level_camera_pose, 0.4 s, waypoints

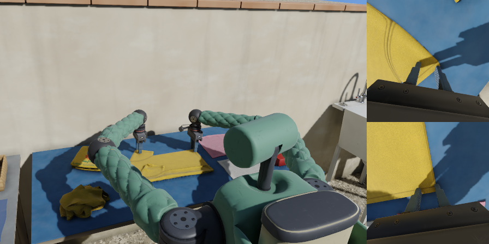R 112 915 1634, 0 100 -1, -40 0 92, 34. L -212 918 1592, -1 100 0, -39 0 92, 36. Base. Camera 1736, 2 41 91, 100 -5 0
R528729658500600499460500592034 L447729648499600500461500592036 B500500500

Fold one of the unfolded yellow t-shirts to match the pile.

R528730659 L447731648
